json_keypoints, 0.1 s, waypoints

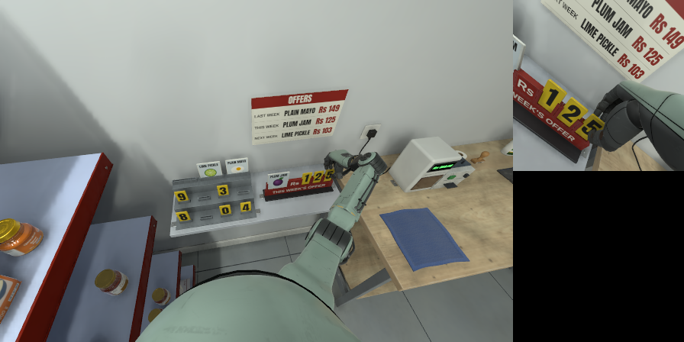R 700 -424 124, 16 -1 -99, 98 13 16, 30, tips 19 32 149, 27 81 150, 5 80 150, -16 79 145. Base. Head -6 49. Camera 108 -9 852, 65 -7 -75, -11 -99 0
{"arm": {"points": [680.6, -422.7, 242.6, 675.9, -426.9, 120.2, 724.9, -420.2, 128.3], "thumb": [19.1, 31.6, 148.7], "index": [26.9, 81.0, 149.6], "middle": [5.2, 80.5, 149.8], "ring": [-16.2, 79.3, 145.3]}, "base": [0.0, 0.0, 0.000], "head": [-0.111, 0.852]}

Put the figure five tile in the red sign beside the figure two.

{"arm": {"points": [681.3, -421.7, 251.6, 676.0, -427.3, 129.3, 724.9, -420.3, 137.1], "thumb": [19.2, 31.1, 148.7], "index": [26.8, 81.1, 149.6], "middle": [5.2, 81.3, 150.3], "ring": [-16.2, 81.3, 145.3]}, "base": [-0.1, 0.0, 0.000], "head": [-0.114, 0.851]}
